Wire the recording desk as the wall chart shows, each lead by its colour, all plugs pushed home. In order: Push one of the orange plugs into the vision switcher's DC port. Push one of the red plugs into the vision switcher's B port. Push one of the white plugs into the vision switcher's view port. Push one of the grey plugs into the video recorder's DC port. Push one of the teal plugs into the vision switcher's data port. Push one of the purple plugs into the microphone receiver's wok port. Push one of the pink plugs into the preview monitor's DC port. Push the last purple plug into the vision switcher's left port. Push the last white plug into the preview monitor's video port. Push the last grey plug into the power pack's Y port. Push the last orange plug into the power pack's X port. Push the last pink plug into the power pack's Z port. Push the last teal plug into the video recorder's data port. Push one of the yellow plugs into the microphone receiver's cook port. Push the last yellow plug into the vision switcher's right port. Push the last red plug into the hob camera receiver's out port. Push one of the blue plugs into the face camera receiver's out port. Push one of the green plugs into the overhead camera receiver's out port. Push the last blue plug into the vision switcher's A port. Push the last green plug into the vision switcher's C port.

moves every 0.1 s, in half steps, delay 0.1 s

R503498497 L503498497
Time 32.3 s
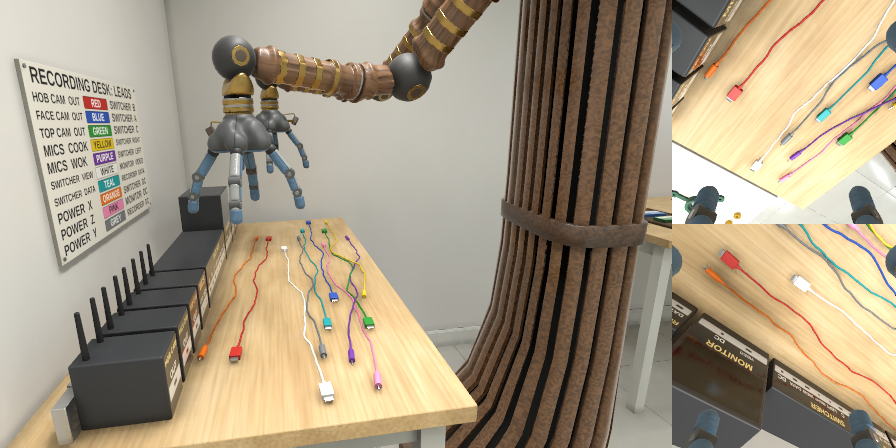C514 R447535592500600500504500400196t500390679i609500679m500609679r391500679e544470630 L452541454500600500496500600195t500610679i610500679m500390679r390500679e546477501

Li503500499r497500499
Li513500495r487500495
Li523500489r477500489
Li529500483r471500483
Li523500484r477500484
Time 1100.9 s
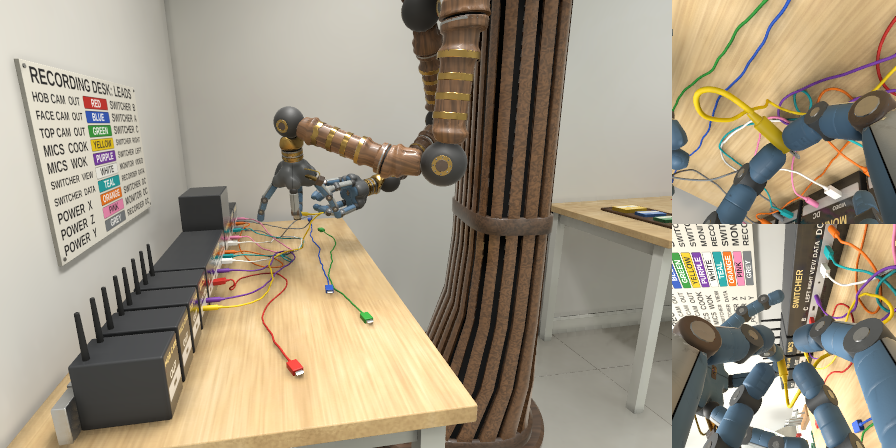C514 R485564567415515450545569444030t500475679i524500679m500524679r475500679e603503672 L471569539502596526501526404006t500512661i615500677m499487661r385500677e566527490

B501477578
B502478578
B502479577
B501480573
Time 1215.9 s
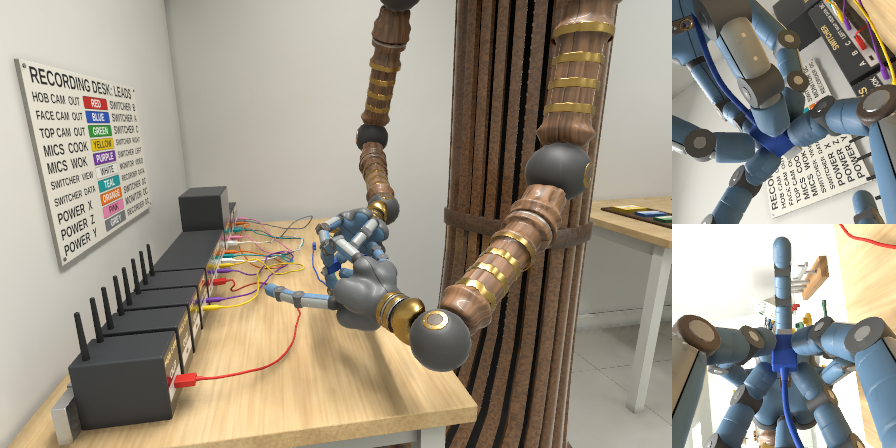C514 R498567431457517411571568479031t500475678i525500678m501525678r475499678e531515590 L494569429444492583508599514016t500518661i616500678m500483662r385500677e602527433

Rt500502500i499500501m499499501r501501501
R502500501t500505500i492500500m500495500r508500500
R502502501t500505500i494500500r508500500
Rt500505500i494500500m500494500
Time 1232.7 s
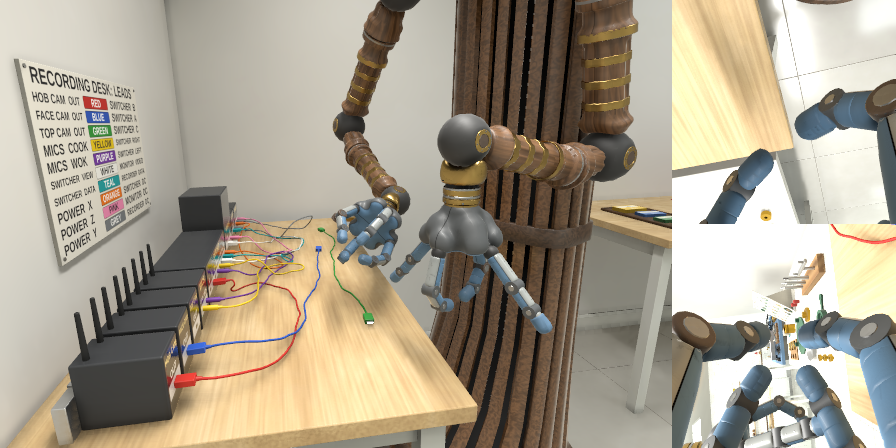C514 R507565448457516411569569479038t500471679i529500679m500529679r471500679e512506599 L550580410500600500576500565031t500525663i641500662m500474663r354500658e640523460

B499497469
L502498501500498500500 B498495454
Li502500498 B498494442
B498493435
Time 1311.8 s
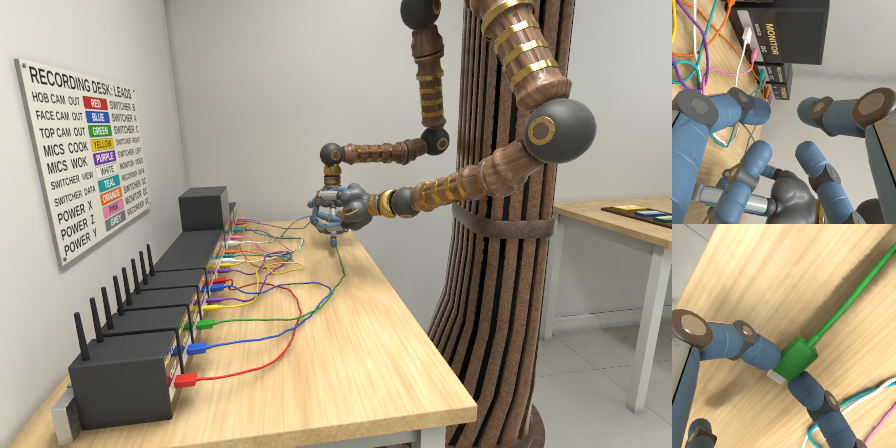C514 R496599595499600500400499500017t500482662i616500676m500519662r378500675e593522632 L486565539416516552453431445038t500529679i529500679m500472679r472500679e596508424

R488486498500490500500t500504498m500494497
R474472497498480500500t500505497m500491495
R464462493496472502500t500506496
R460458487496468506500i499500501
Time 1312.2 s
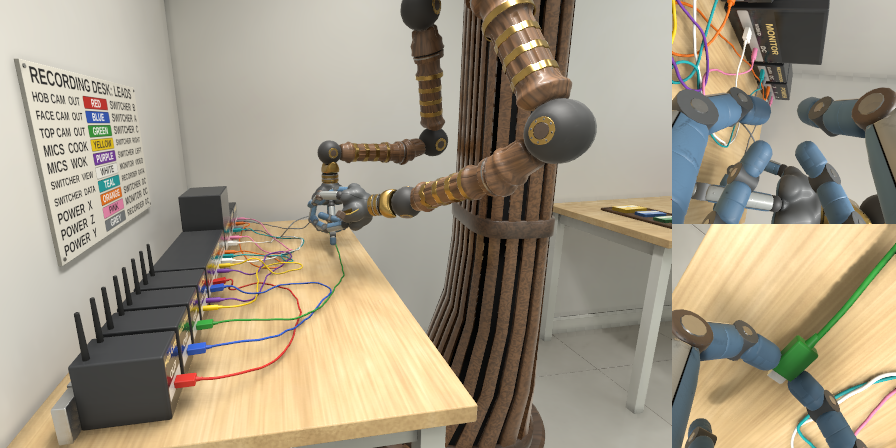C514 R493596595499600499400499493017t500483662i616500676m500519662r378500675e591522631 L486565539416516552453431445038t500529679i529500679m500472679r472500679e596508424

R458458485496466510500
R462460483494466512500m500491494e480502502
R466464479492466514500e486500508
R470466479490468516500
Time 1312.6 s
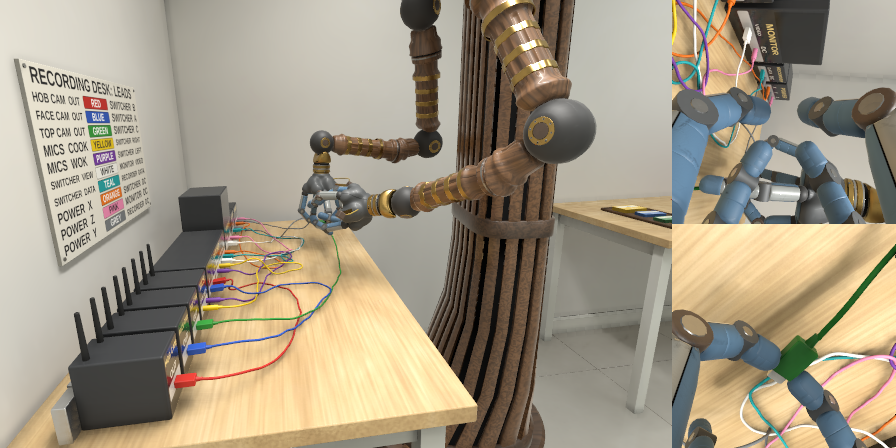C514 R483588591494600495406493468016t500483662i616500677m500518662r378500675e586524629 L485565539416516552453431445038t500529679i529500679m500472679r472500679e596508424

R472470479488470518500
R473472477484470518500
R475474477482472518500
R477476477482474520500
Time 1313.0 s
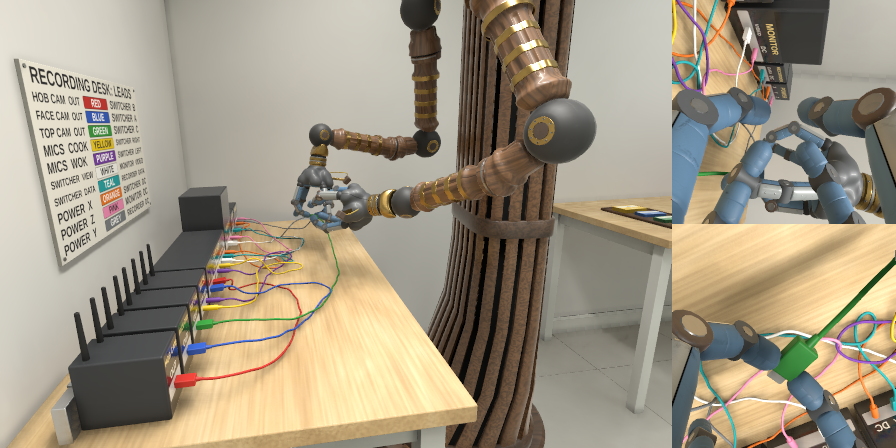C514 R476581586484597484418478447016t500483662i616500677m500518662r378500675e585523631 L486565539416516552453431445038t500529679i529500679m500472679r472500679e596508424

R481478474480476520500
R483480476478476518500
R485484476476476519500
R485486474474478519500
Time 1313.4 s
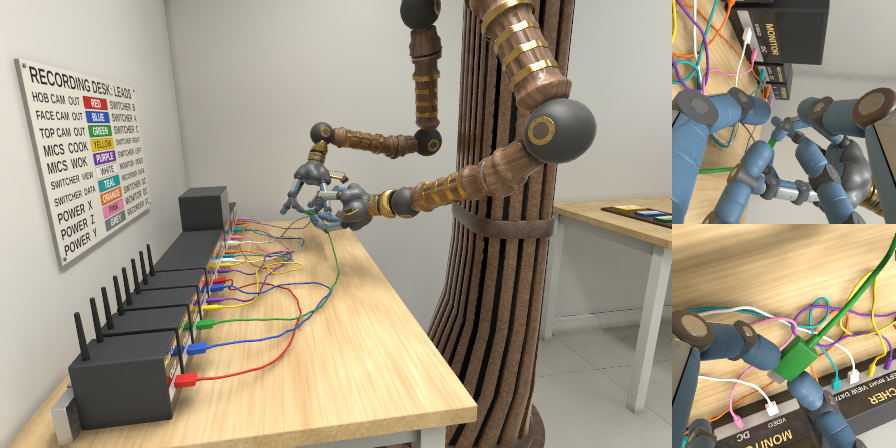C514 R471576580476591467434459437016t500483662i616500677m500518662r378500675e587522634 L486565539416516552453431445038t500529679i529500679m500472679r472500679e596508424

R485486476474480519500
R487488476472480517500e504494516
R491490474470480517500
R491492476470480517500
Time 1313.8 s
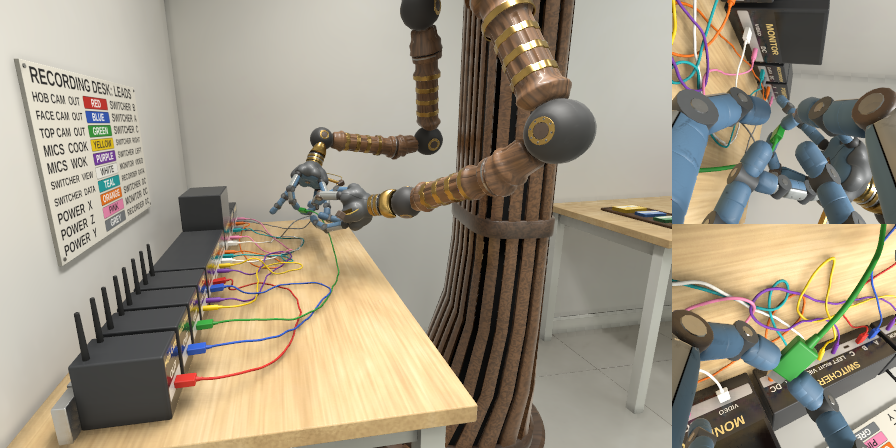C514 R467572572472578443453438438016t500483662i616500677m500518662r378500675e588521637 L485565539416516552453431445038t500529679i529500679m500472679r472500679e596508424

R493494476470482515500
R493494474468482513500
R493494474468484511500
R493496474468484511500
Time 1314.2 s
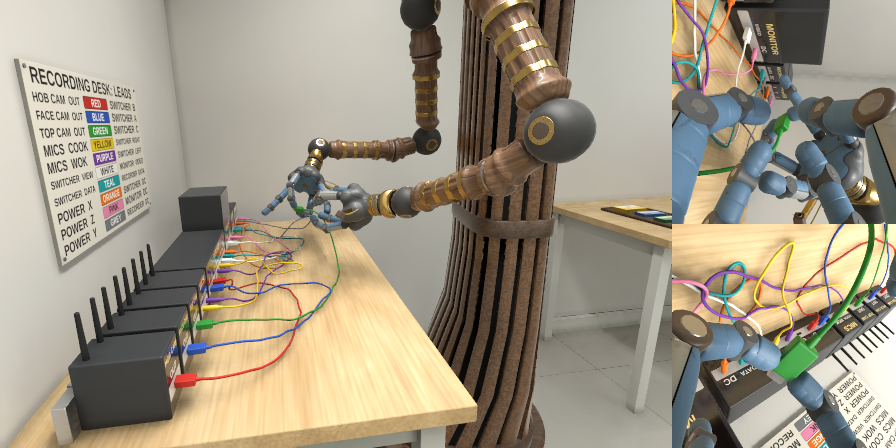C514 R465571566474560424469420448016t500483662i616500677m500518662r378500675e585522635 L486565539416516552453431445038t500529679i529500679m500472679r472500679e596508424

R495498474466484511500
R495498474466484509500
R495498474466486507500
R495500472466486505500
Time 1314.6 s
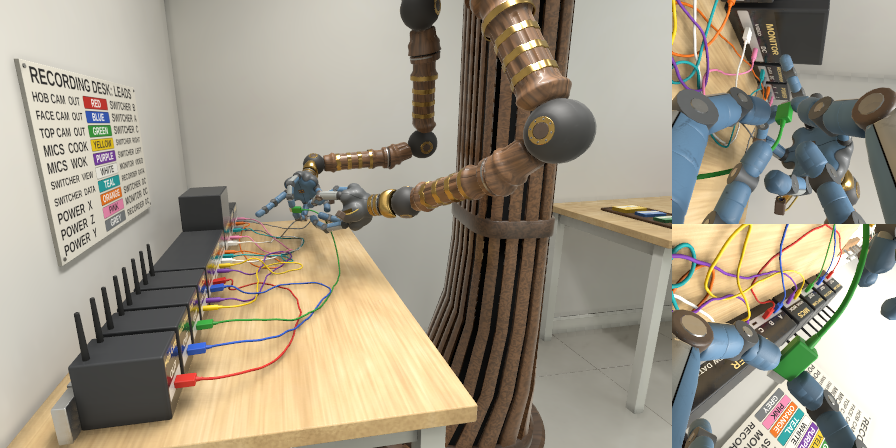C514 R464569560481537409480408467016t500483662i615500677m500518662r378500675e579525626 L486565539416516552453431445038t500529679i529500679m500472679r472500679e596508424

R497500472466486505500
R497500472466486505500
R497502472466486503500
R499504472468486501500
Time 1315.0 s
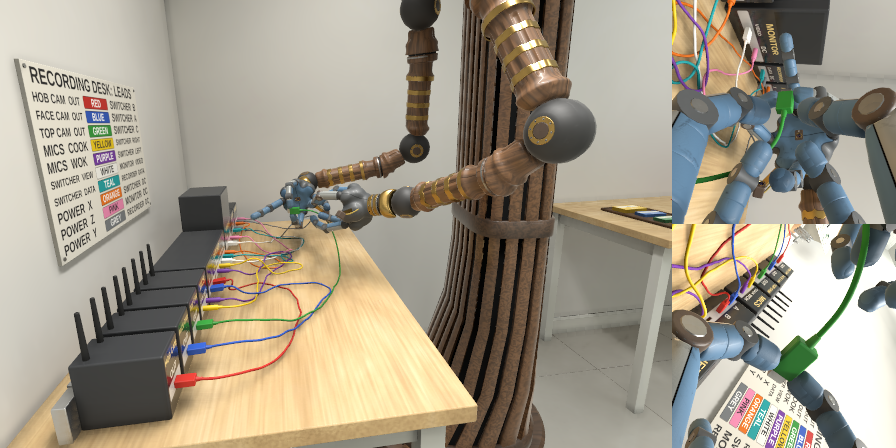C514 R463569554489514402486402487016t500483662i615500677m500518662r378500675e570527616 L486565539416516552453431445038t500529679i529500679m500472679r472500679e596508425

R499502476476490501500
R502500484484492500500
R504498494492496500500
R502498498498498500500
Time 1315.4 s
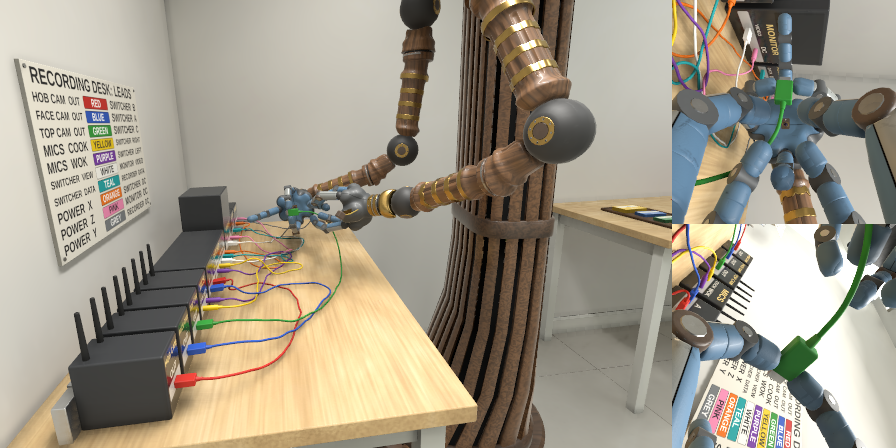C514 R463569549496493400487401507016t500483662i615500677m500518662r378500675e557527599 L485565539416516552453431445038t500529679i529500679m500472679r472500679e596508424

hold
hold
R502500502504498492500 L490502508
R502500500506498486500 L478504514500502500500
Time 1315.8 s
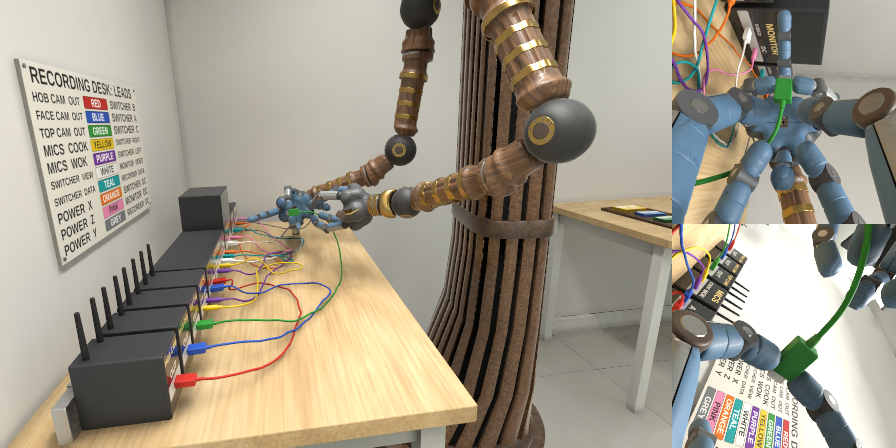C514 R463569549497494400486401507016t500483662i615500677m500518662r378500675e556527599 L485565539416516552453431445038t500529679i529500679m500472679r472500679e595509425

L468504521
L463504527502502500500
L461504525
L465504523500502500500
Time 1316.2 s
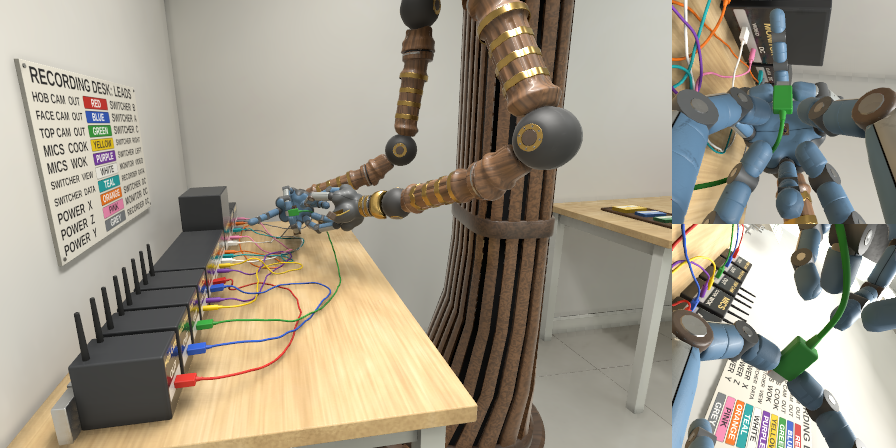C514 R463569549497496400480402505016t500483662i615500677m500518662r378500675e557527599 L478566544417515553452431445038t500529679i529500679m500472679r472500679e591513430

L472504519
L478504516t500498500i498500500m499502500r502500500
L480502514t500496498i495500498m500505498r504500498
L480502512t500498500i498500500m500501500r501500500
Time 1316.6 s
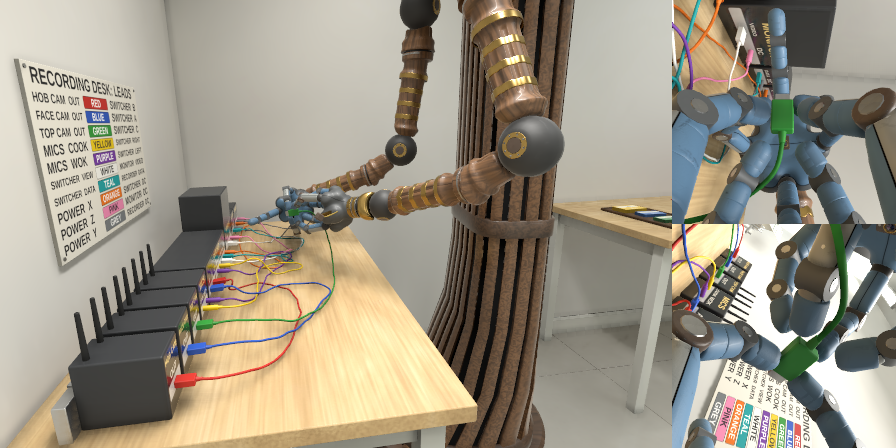C514 R463569549497496400480402505016t500483662i615500677m500518662r378500675e557527599 L471567548417515554452431445036t500528679i528500679m500472679r472500679e588516435

L488502508
Lr499500501
hold
hold
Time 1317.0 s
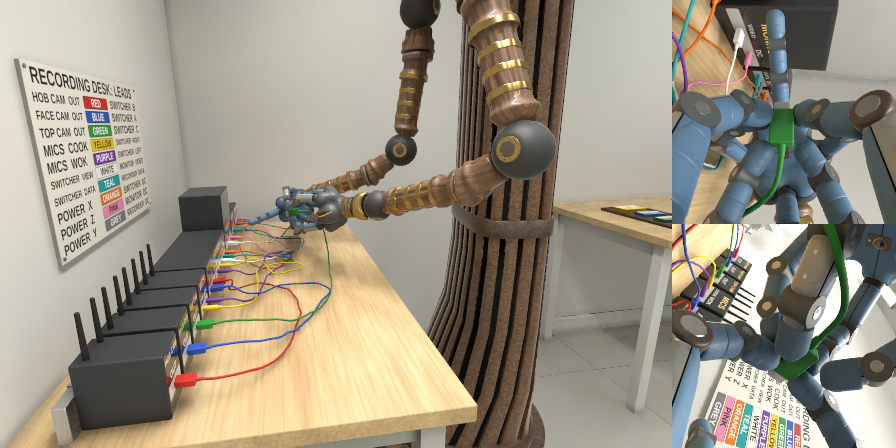C514 R463569549497496400481402505016t500483662i615500677m500518662r378500675e557527599 L469568550417516554452431445034t500527679i527500679m500473679r473500679e587517437

hold
L502500500
Lm499499500
L504500500
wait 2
